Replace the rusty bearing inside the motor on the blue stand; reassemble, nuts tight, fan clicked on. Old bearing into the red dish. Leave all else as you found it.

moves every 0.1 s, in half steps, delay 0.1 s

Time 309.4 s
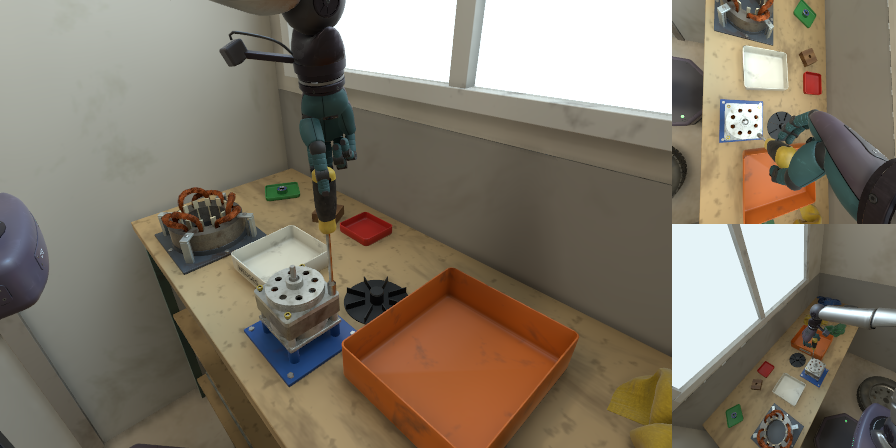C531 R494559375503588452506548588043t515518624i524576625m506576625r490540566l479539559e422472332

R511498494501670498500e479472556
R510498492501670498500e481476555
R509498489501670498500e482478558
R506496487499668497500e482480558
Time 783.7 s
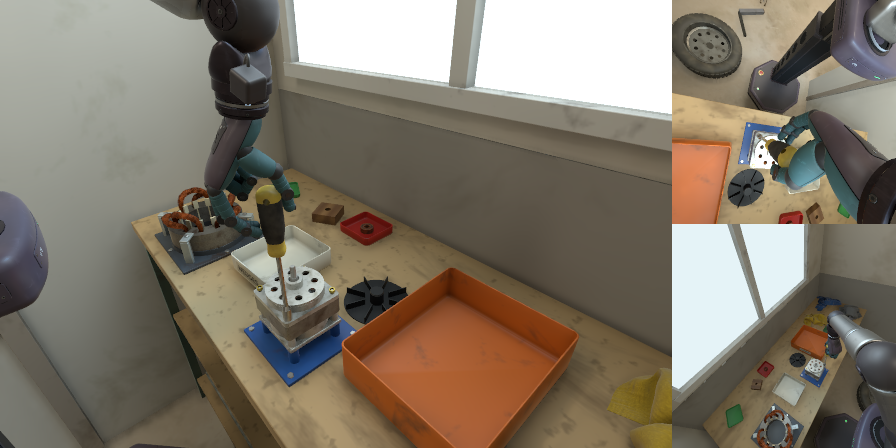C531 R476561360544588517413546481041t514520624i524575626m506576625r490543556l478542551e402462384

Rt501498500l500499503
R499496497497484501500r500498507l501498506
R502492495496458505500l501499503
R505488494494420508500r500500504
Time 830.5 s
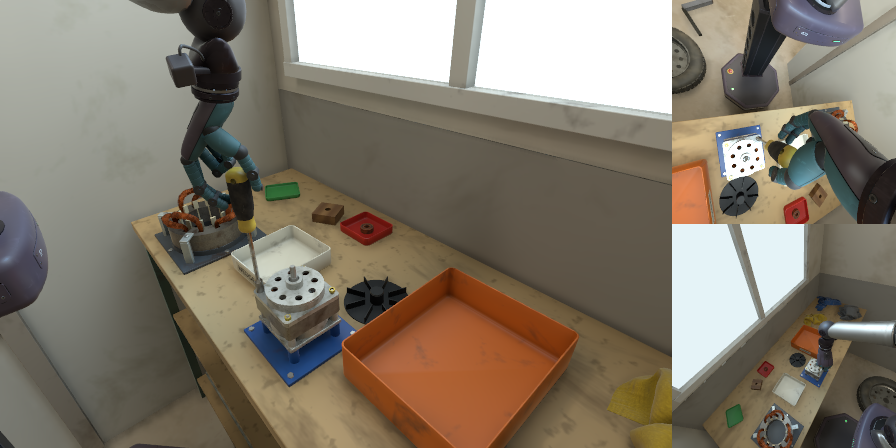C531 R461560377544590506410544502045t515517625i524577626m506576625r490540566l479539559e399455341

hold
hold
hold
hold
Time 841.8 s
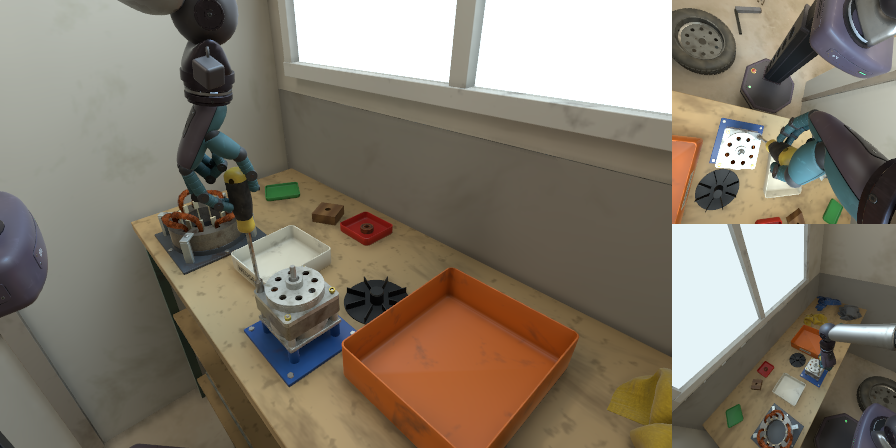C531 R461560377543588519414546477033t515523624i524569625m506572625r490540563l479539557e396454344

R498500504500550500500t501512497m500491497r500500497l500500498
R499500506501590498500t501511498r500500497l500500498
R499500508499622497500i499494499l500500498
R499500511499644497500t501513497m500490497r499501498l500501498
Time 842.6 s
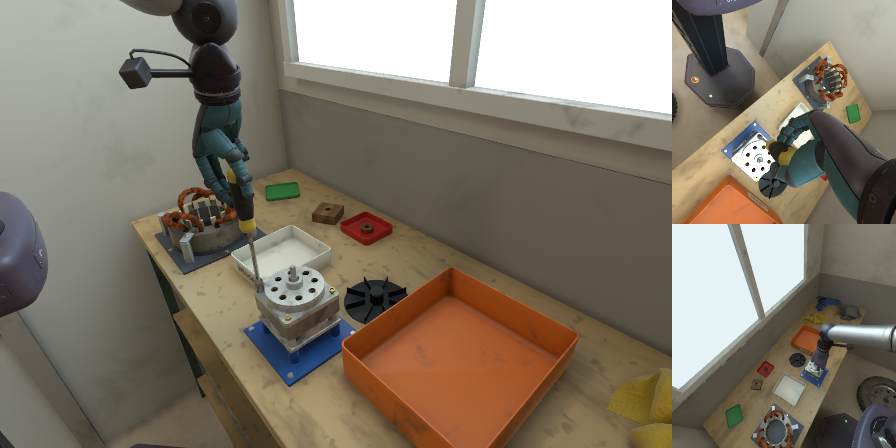C531 R461561378537589472438546564032t516523624i524569625m506572625r490541557l479540552e395453348

R512500503499662497500
R513500501498660499500t500516496r500501499l500501499
R512500499498662499500
R511500494498662499500
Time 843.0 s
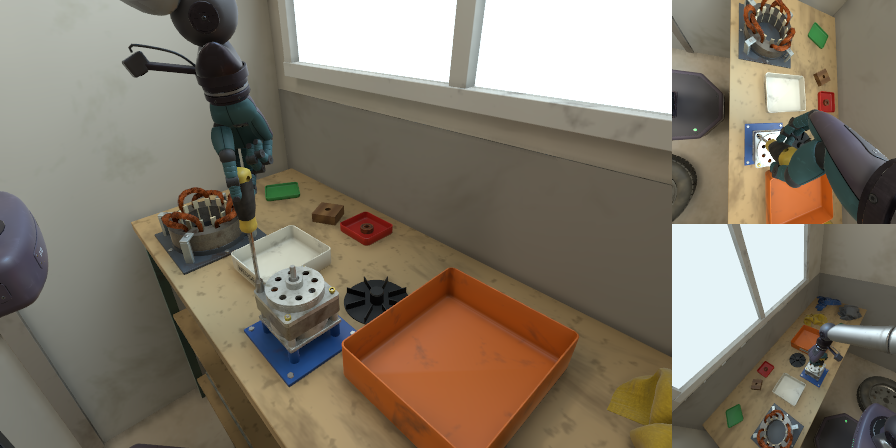C531 R462561378508589454497546589032t516523624i524569625m506572625r490542557l478541551e394453351

R510500492498662499500
R509500489498662499500
R508500488498662499500
R504500486497662501500
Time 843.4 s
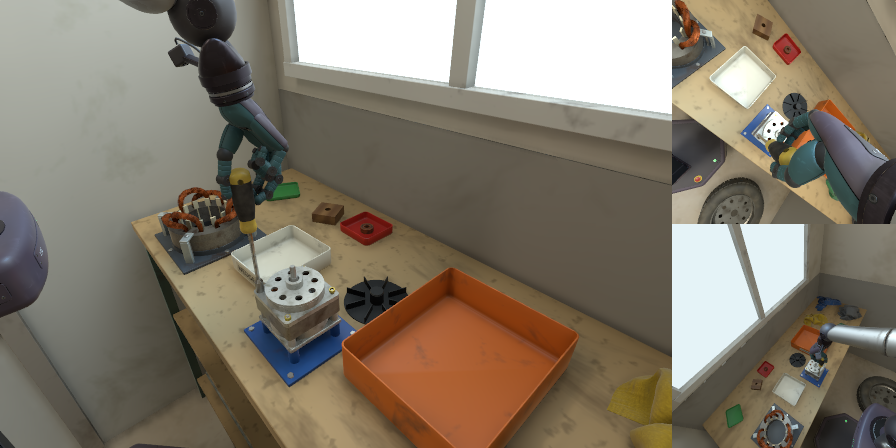C531 R463561378468589467570546555032t516523624i524568625m506572625r490542556l478542551e392452356

R502498486499662502500
R500498485499662502500e497500521
R498500486499662502500e499500517
R496500485499662502500
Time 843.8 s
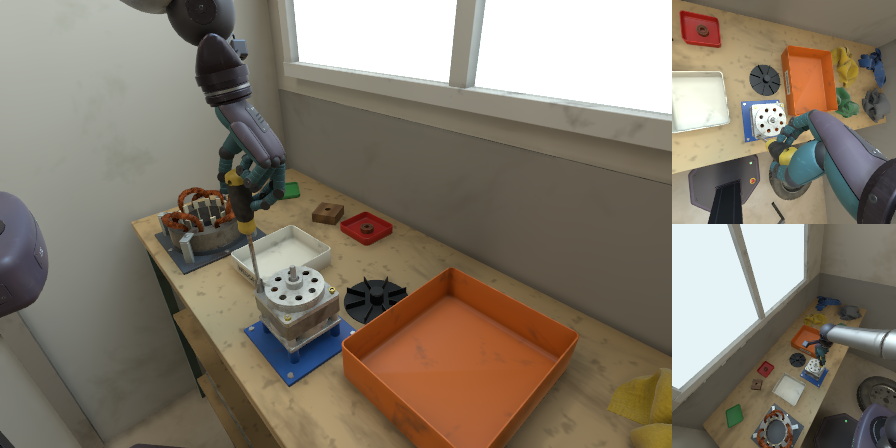C531 R463560377453588502587546485032t516523624i524569625m506572625r490542556l478542551e391452360

R492500488499662502500
R490500489499662502500m500488496r499501500
R487500490500662500500
R486498492500662500500
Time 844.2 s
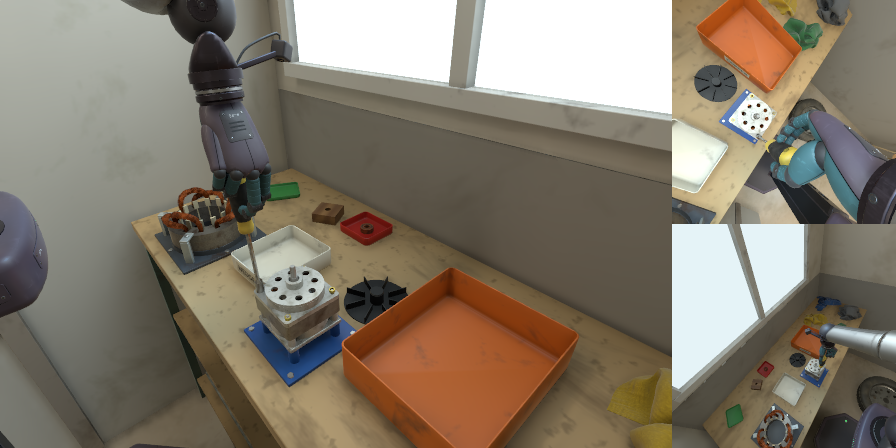C531 R462561377470588536547546425032t515523624i524569625m506572625r490543556l478542551e391452362

R485498495500662500500
R486498498502662501500
R487498500502662501500t500514497i499495499
R488498503502662501500t500512498m500489497
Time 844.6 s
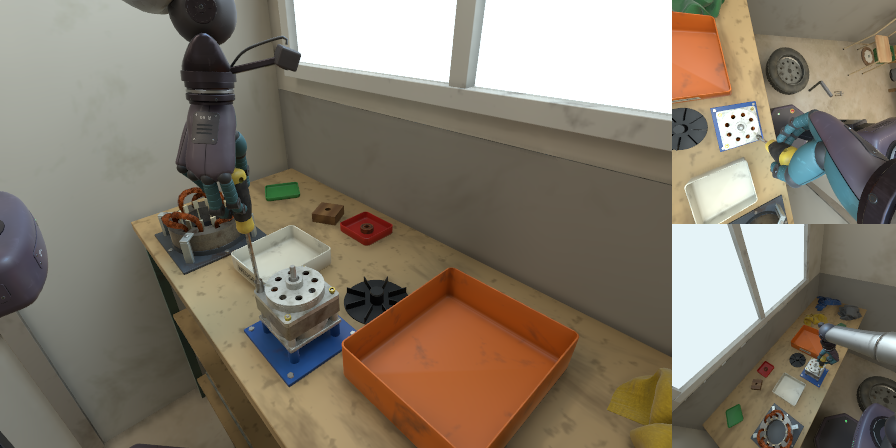C531 R462561377507588546475546415032t515523624i524569625m506572625r490543556l478542551e390453365

R489498506502658501500t500511498i500496500m500490497
R489500506500642500500
R490500507500618500500t500511498
R494500504501580498500
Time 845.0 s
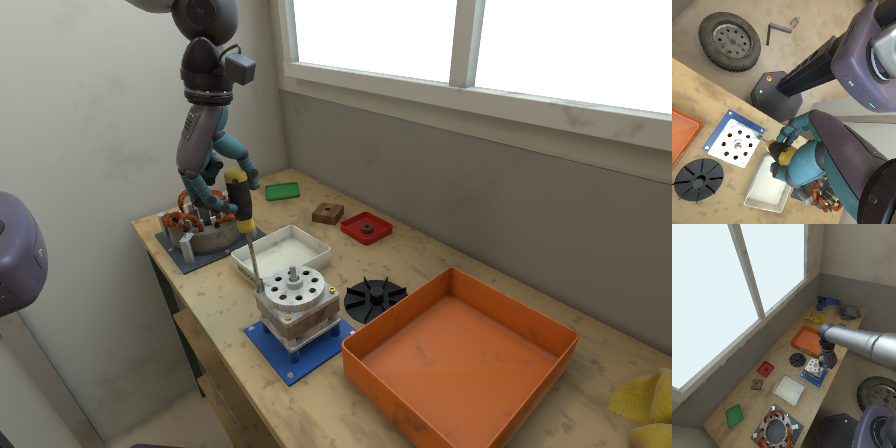C531 R461561377537589528422546458033t515523624i524569626m506572625r490543556l478542551e390453368

R497500501501546498500i499497499
hold
hold
hold
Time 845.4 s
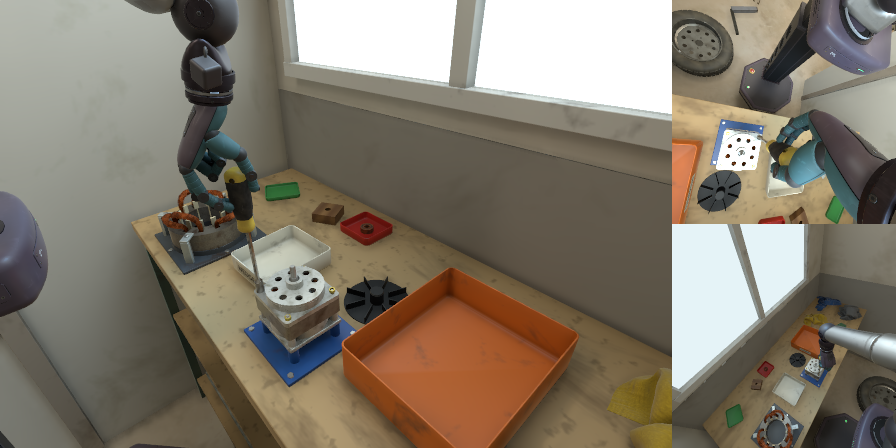C531 R461561377543589516413546481033t515523624i524569625m506572625r490543556l478542551e390453369

hold
Rt501509498m500492497
Rt500503499i500499499m500497499
Rt500499500i500501500m500501500
Rt500497500i500503500m500503500
Rt500496500i500505500m500505500
Rt500496500
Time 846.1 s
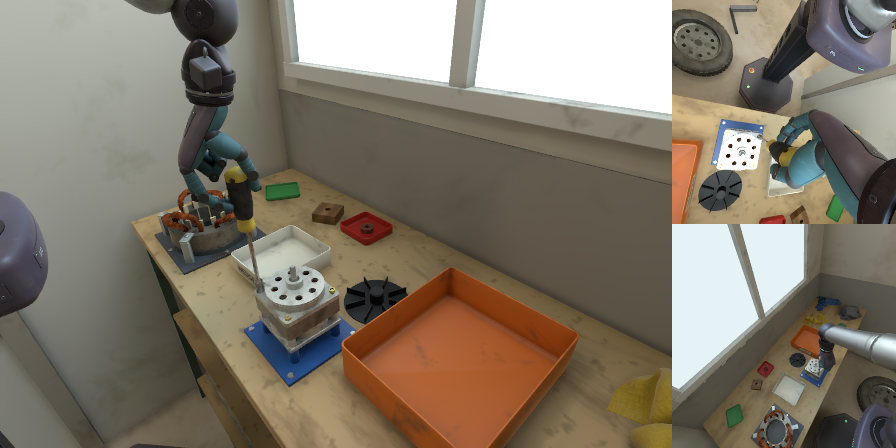C531 R461561377544588516413546481037t515520624i524571625m506574625r490543556l478542551e390453369

Ri500505500m500502500r500499502l500499502
Rr501497504l500499503
R498498499500498500500r500498506l501498506
R499496497500478500500r500500504l501499504
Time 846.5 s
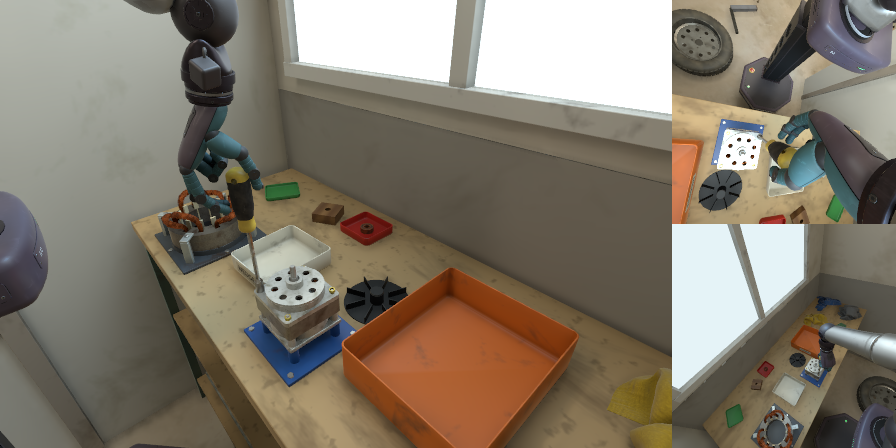C531 R461561377544588517414547481044t514517624i524576625m506577625r490541559l478541553e390453369

R501492494502450501500r500500503
R504490491502412501500r500500502l500500502
R505490489500378500500r500500502
R508492488500356500500r500500502l500500502
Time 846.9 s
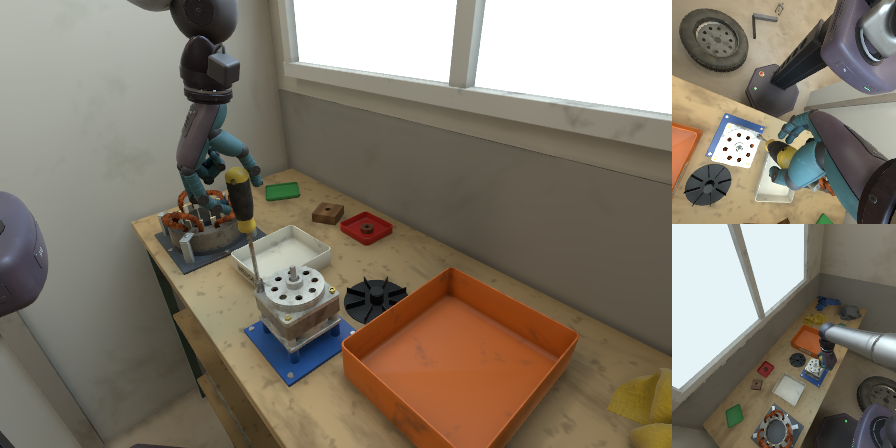C531 R461560377540588525419546465045t514517624i524576625m506577625r490541563l478540557e390453368

R510494492500346500500r500500502
R511498494500342500500
R512498497500340500500r500500501
R511500501500338500500l501499501
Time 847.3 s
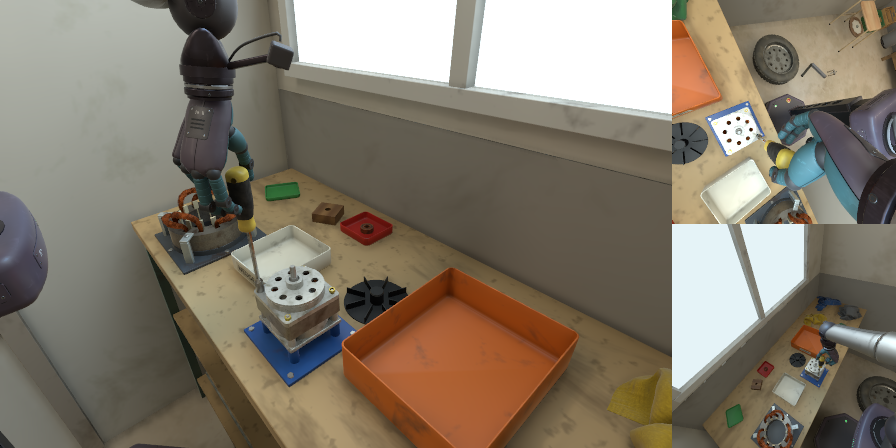C531 R462559377507588547474547416045t515517624i524576625m506577625r490541565l478540559e389452366

R510500502500338500500
R509500504498338499500
R507498508498338499500
R505498509498338499500
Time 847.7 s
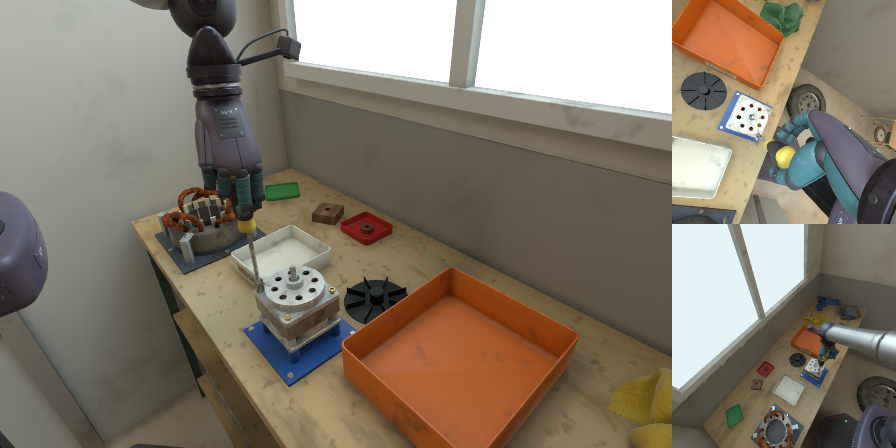C531 R462559377470588536546547424045t515517624i524576625m506577625r490541566l479539559e390452364

R504498511500338500500e503498473
R502498510500338500500
R499498511501338498500
R495498511501338498500
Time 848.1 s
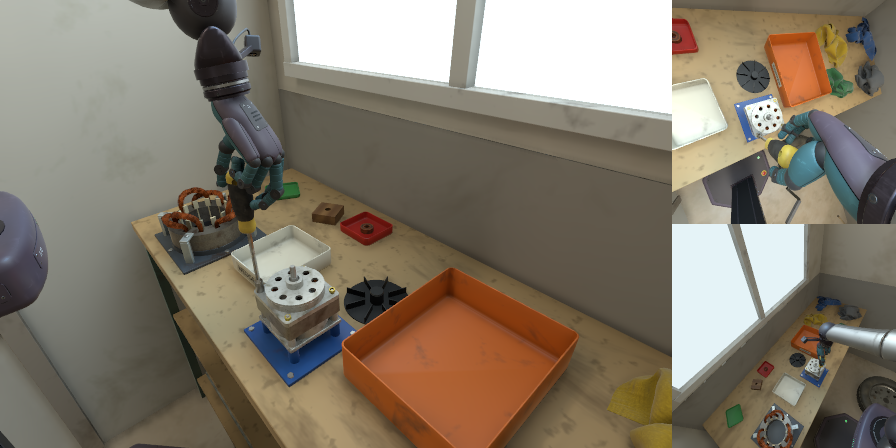C531 R463559378452588501587547483045t515517624i524576625m506577625r490541566l479539559e391452361

R491500509501340498500
R490500508500340500500
R490500507500338500500
R489498506502338501500
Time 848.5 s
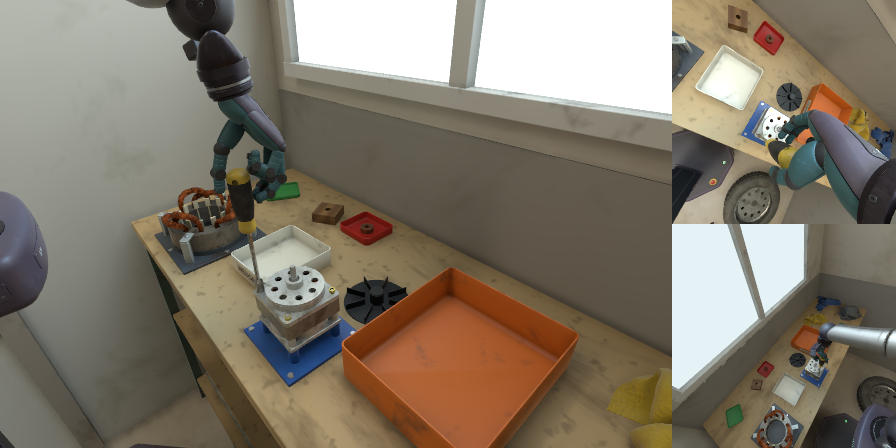C531 R462559378464588470576547545045t515517624i524576625m506577625r490541566l479539559e391452357

R488498503502338501500
R485498500502338501500
R485500495503338499500
R485500493502338501500
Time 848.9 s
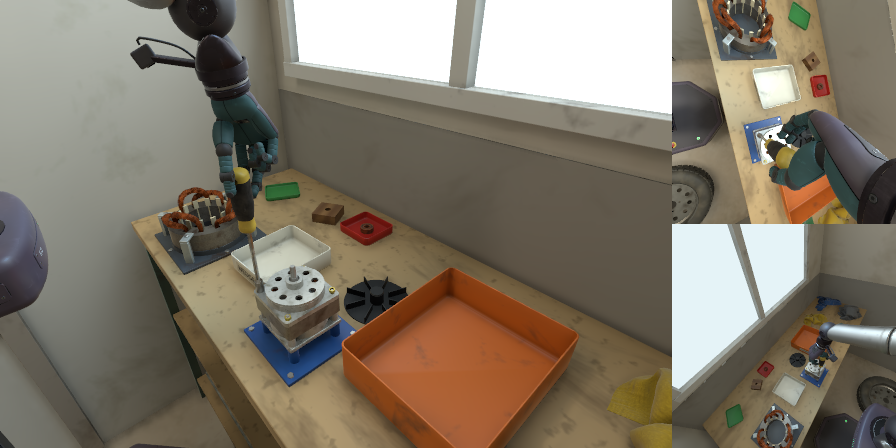C531 R462559378503588453507547588045t515517624i524576625m506577625r490541566l479539559e392452353

R486500492502338501500
R489498491500338500500
R492498488500338500500
R493502486500338500500e512506473
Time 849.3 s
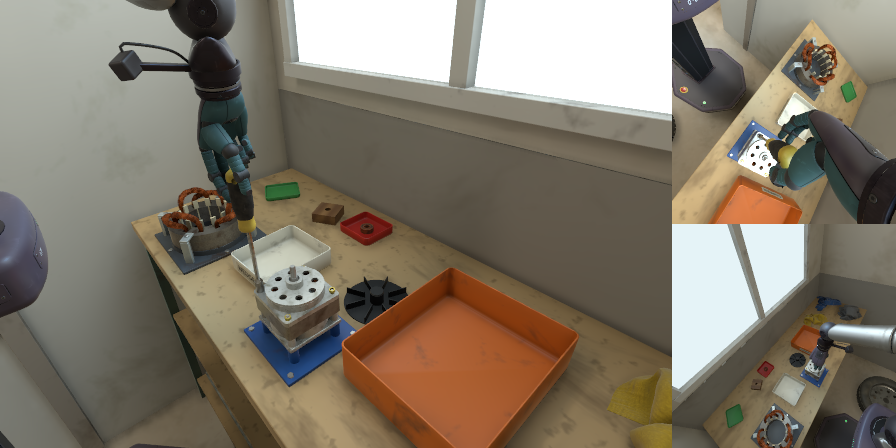C531 R461559378537588471440547564045t515517624i524576625m506577625r490541566l479539559e393453350

R496504485502340501500
R498508486502358501500
R501508489502382501500
R501506494500420500500
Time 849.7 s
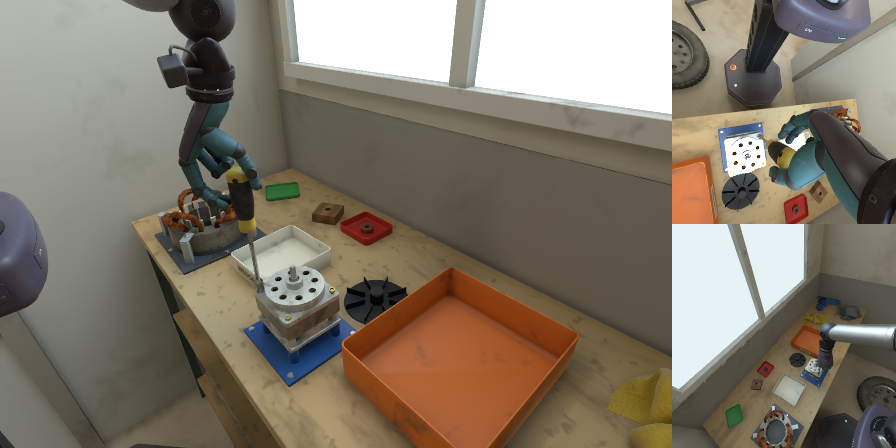C531 R461560377547588507412547502045t515517624i524576625m506577625r490541566l479539559e395453346

R499504497500454500500
hold
hold
hold
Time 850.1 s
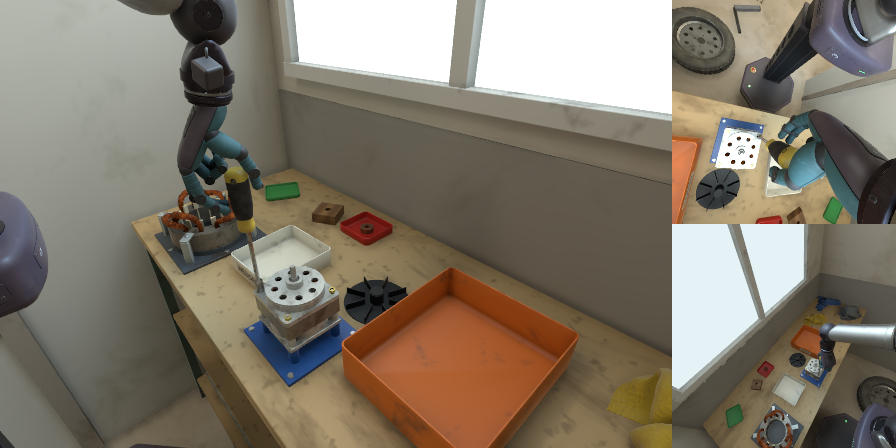C531 R461561377543588519414547478045t515517624i524576625m506577625r490541566l479539559e396454344

hold
hold
Rt500505500i500496500m500496500
hold
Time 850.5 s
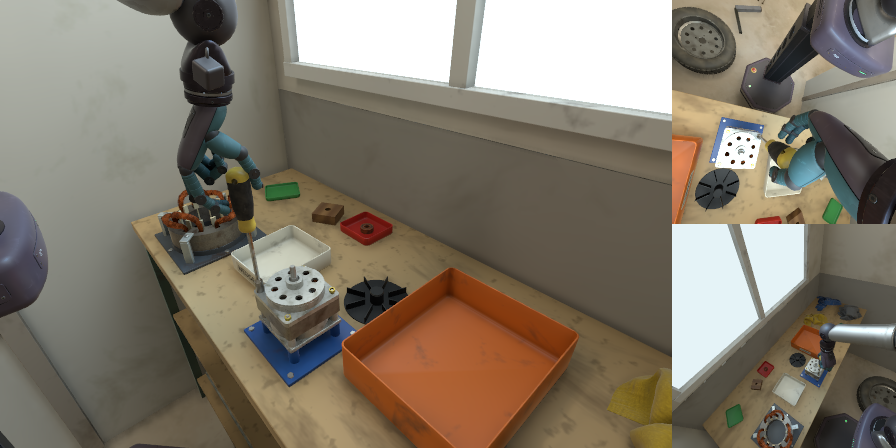C531 R461561377543588519414547478045t515517624i524576625m506576625r490541566l479539559e396454344

Ri500496500m500496500
Rt500504500i500496500m500496500
Rt500504500i500496500m500496500
Rt500499500i499496500m500501500
Rt501508498m500497499
Rt502519495i499492498m500492497r500500497l500500498
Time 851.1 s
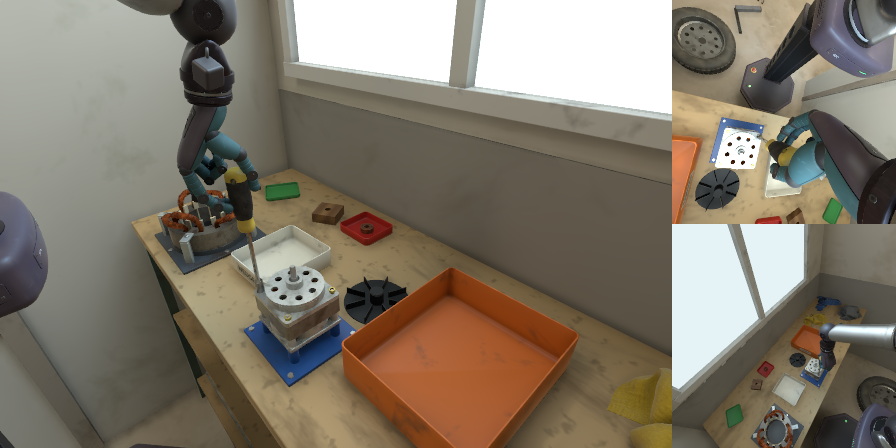C531 R461561377543588519414547478035t515521625i524571625m506572625r490541566l479539559e396454344

Rt502525493i499490497m499489496
Rt501518496i499491498m500490497r500500497l501500497
R501498498500502500500t501518496i498491498m500489497r500500497l501501497
R500498500500522500500i498490498m500488497
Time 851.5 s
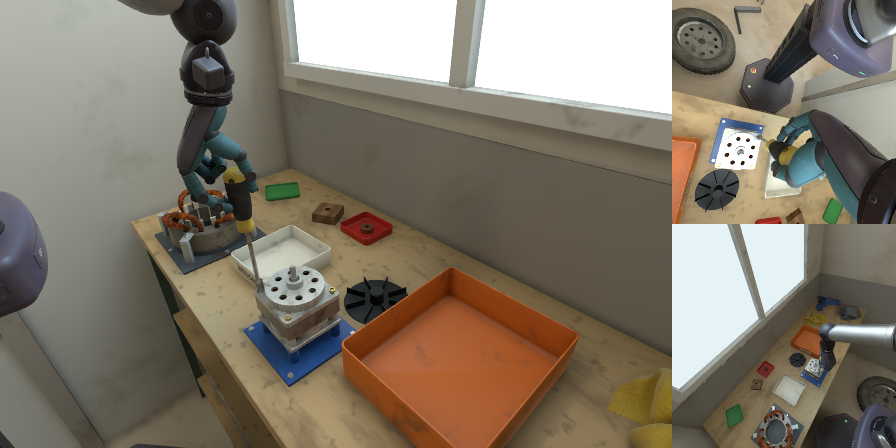C531 R461561377543588519414546478031t515525624i524570625m506572625r490540563l479539557e396454344

R498500504500550500500t501520494i498489497m500487496r500500497l500500498
R497500507499588497500t502522493i499487497m499486495r500500497l500500498
R498500510499622497500t502524493m500485495l500500498
R501500512499644497500t502525492i498487496r500501497l500501498
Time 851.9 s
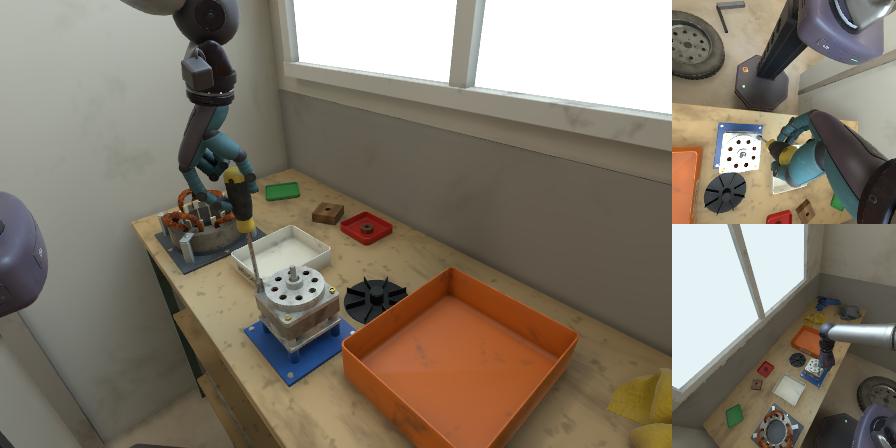C531 R461561377545589510411546495031t515525624i524570625m506572625r490540560l479540554e396454345

R504500511501654498500m500484495l500501498
R507500510499660497500i498488497
R509500509499660497500r500501499l500501499
R510500507499662497500
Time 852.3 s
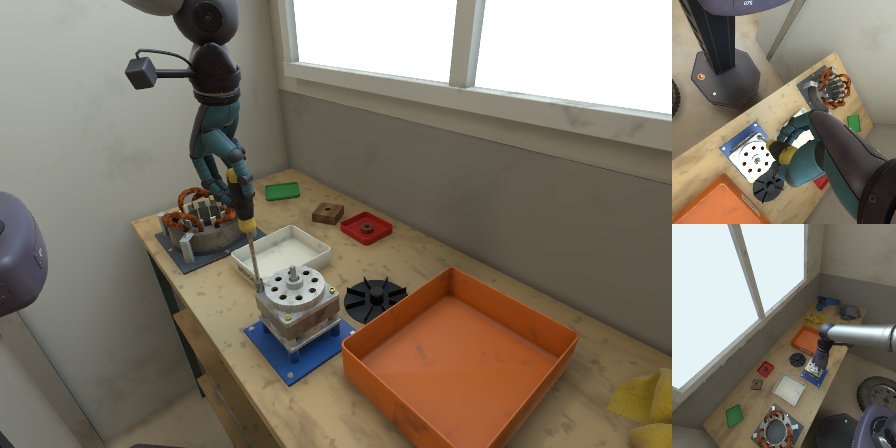C531 R461561378539589476432546557031t515525624i524569625m506572625r490541557l478541552e395453348

R512500503499662497500
R513500500497662497500r499501499
R512500497496662498500
R511500494496662498500
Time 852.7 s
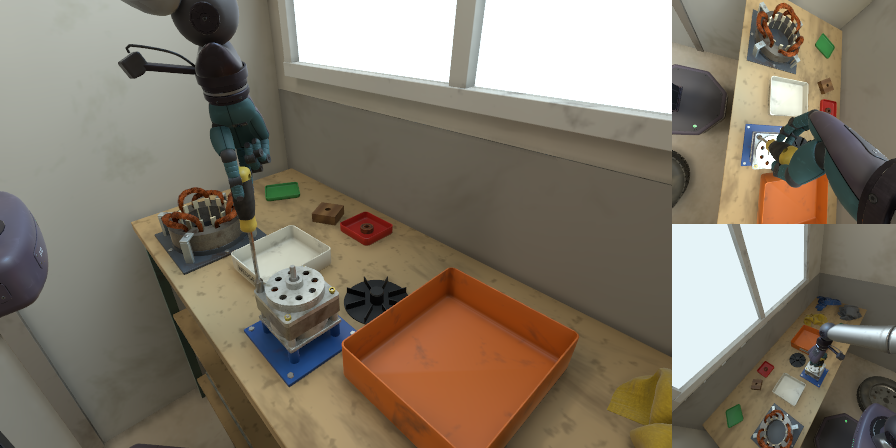C531 R462560379508589455497546589031t515525624i525569625m506572625r490542556l478542551e394453352

R510500492498662499500
R508500486497662501500
R507500485497662501500
R505500485497662501500
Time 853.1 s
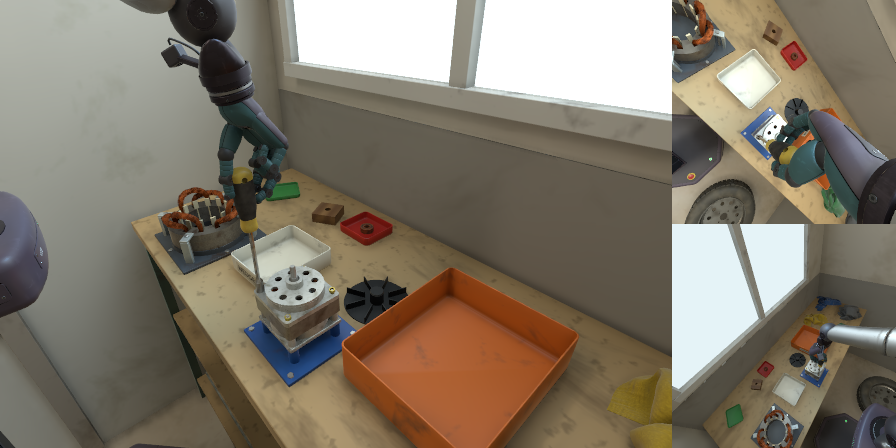C531 R463560378471589464564546562031t515525624i525569625m506572625r490542556l478542551e392452356

R503500484497662501500e496500523
R499500484497662503500
R495500482498662504500
R494500484498662504500
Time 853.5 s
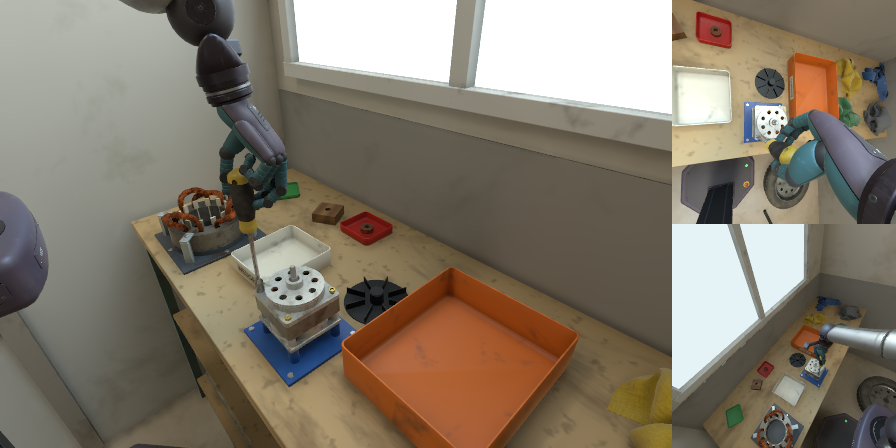C531 R463560378455589492589546503030t515526624i525569625m506572625r490542556l478542551e391452360

R491500485499662502500
R488500488499662502500
R485500489501662503500
R484500493501662503500
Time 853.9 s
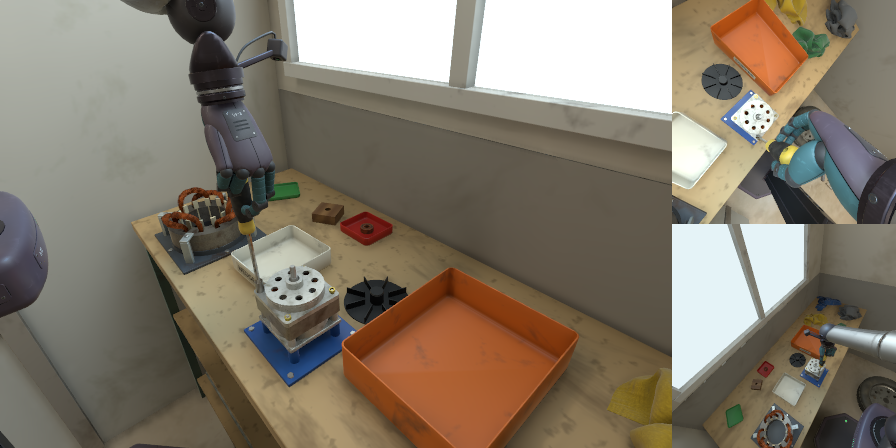C531 R463560377467589532555546430030t515526624i525569625m506572625r490542556l478542551e390452363

R485500495501662503500
R485500500502662501500
R486500502502662501500
R487500505502660501500
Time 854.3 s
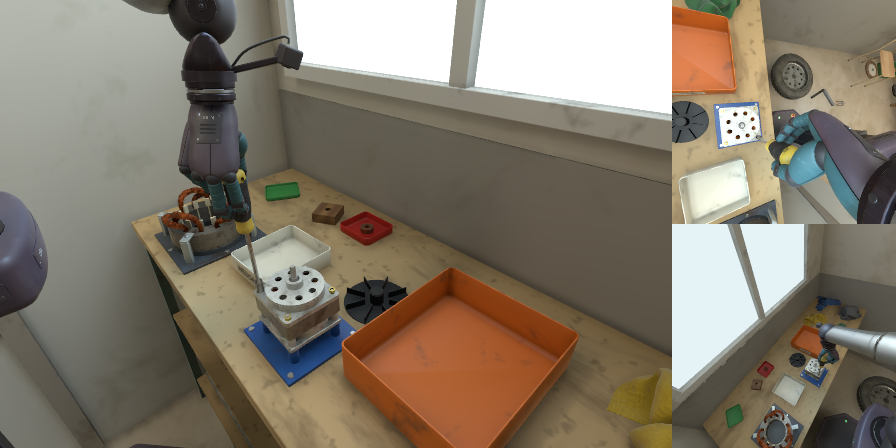C531 R462560377497589546493546411030t515526624i525569625m506572625r490542556l478542551e390453366

R489500506503658499500
R490500507503642499500
R492500507503620499500
R496500505503582499500
